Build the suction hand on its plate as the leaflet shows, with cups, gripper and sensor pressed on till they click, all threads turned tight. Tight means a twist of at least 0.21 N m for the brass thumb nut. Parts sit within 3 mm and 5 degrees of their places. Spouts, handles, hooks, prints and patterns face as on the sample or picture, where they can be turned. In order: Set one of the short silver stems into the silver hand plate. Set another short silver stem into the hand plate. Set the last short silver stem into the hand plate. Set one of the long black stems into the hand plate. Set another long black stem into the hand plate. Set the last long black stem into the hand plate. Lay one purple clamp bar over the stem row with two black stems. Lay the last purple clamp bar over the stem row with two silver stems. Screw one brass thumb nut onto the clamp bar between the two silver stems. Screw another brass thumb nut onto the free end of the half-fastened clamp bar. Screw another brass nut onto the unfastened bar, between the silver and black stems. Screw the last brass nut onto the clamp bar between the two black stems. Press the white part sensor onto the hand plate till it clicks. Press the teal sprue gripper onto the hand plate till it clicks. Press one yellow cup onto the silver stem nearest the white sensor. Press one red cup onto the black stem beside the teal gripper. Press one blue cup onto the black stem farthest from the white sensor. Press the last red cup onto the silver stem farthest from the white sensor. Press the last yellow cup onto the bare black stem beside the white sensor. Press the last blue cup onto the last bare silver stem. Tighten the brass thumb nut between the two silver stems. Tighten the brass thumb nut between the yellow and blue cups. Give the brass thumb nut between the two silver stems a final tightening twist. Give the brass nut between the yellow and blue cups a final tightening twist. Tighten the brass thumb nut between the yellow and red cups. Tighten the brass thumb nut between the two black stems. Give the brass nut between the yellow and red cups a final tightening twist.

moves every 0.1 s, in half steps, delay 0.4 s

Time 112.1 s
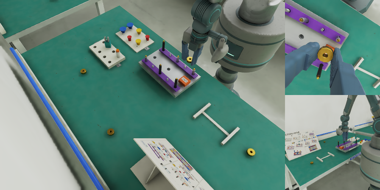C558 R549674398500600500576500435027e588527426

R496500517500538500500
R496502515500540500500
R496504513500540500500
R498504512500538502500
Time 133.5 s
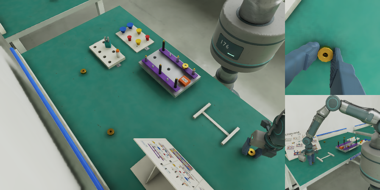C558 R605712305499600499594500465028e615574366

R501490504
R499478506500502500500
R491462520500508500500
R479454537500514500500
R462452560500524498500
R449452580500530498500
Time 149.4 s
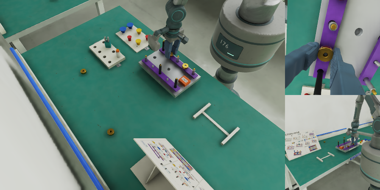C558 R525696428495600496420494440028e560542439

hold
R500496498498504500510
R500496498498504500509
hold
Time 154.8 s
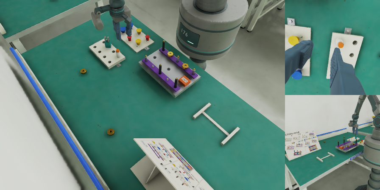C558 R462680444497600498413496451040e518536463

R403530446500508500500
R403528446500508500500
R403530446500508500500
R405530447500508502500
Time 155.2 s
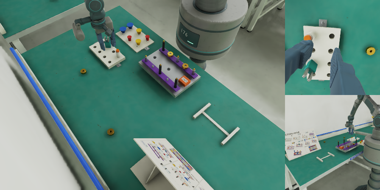C558 R441686434498600499410498456040e506550456

R414530454500508502500
R430524462498508502500
R452520473498508500500
R471512484
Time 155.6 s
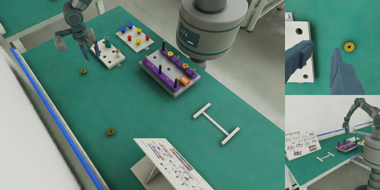C558 R421693423500600500408500461040e495569451

R489506494500502502500
hold
hold
hold
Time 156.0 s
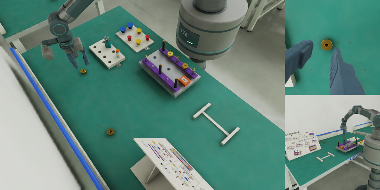C558 R408698416501600500406501466040e488590447

R504504499
R506514501
R510530503
R512538502
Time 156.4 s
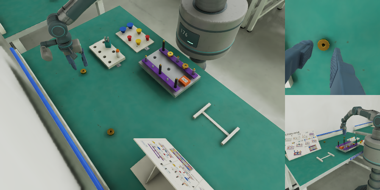C558 R407699416500600500406500466040e488593446

R512538502
R508528501
R506520501
R506516501
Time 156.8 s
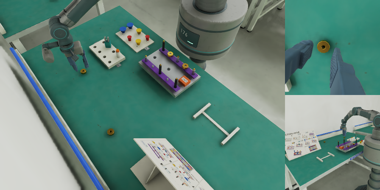C558 R407703416500600500406500466040e487595446

R506512501
R506510501
hold
R502500500
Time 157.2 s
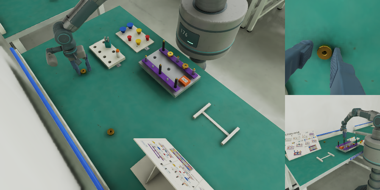C558 R408710416500600500406500466040e487598446

hold
R502498500500500500460
hold
hold
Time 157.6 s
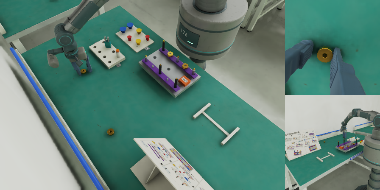C558 R409712416500600500406500466040e487599446

hold
hold
hold
hold
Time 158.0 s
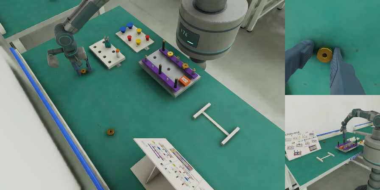C558 R409712416500600500406500467032e487600446

hold
R504488499
R504476501500498500500
R508462501500490500500
R514456500500480500500
R520458499500472500500
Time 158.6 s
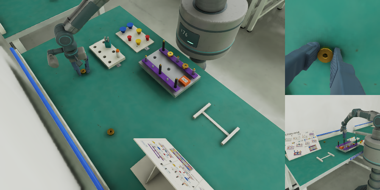C558 R409712416500600500406500467027e487600446

R522462501500466500500
R524468500500462500500
R524472500500460500500
R526476498500460500500
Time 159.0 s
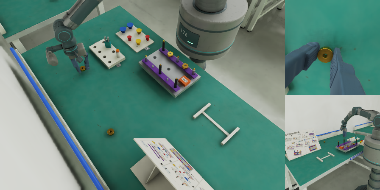C558 R410705416500600500409500458027e488594446

R526478500500460500500
R526480500500460500500
R526480500500460500500
R528480500502460500500
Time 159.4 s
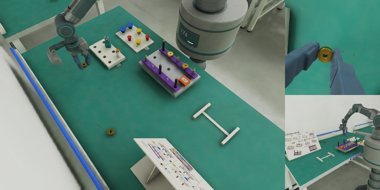C558 R414699416500600499424499436027e490585446

R530480500502460500500
R530480500500460500500
R533482501500460500500
R533482501500460500500
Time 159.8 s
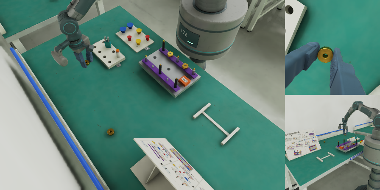C558 R419696416500600499445499417027e492578446

R534482499500460500500
R536482499500460500500
R536482501500460500500
R536482501502460500500
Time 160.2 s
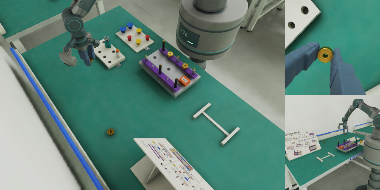C558 R425693416500600500470500404027e495572446

R536484501500460500500
R538486498500460500500
R538484500500460500500
R540484500502460500500
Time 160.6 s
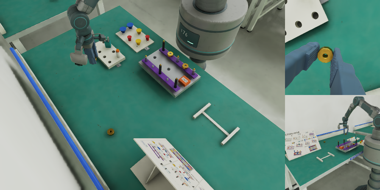C558 R431690416500600499499499400027e499565446

R540484500500460500500
R542486500500460498500
R540486500500460498500
R540488500502460500500
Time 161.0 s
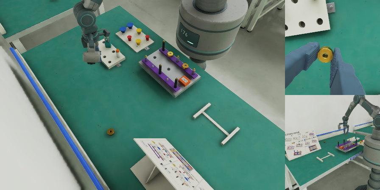C558 R438687416500600499527500404027e503559446

R540486500500460500500
R542486500500460500500
R542486500500460500500
R542490500500460500500
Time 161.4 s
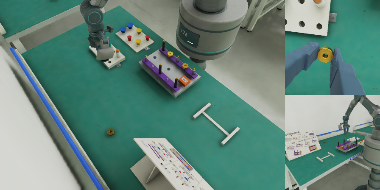C558 R446685416500600499553499415027e507554446

R542490500500460500500
R543490502500460500500
R543488502500460500500
R542488500500460500500
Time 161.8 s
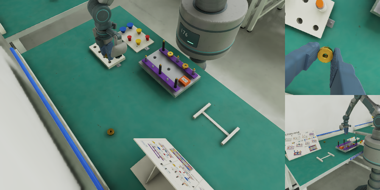C558 R454683416500600499575500433027e512549446

R540488500502460500500
R540490500502460500500
R540492500500460500500
R540492500500460500500
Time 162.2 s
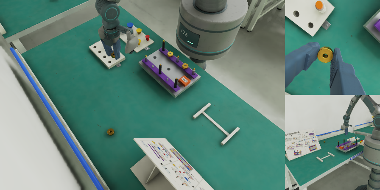C558 R462682416500600499590500457027e516545446

R540492500500460500500
R538490500500462500500
R541492502500462500500
R538492500500460500500
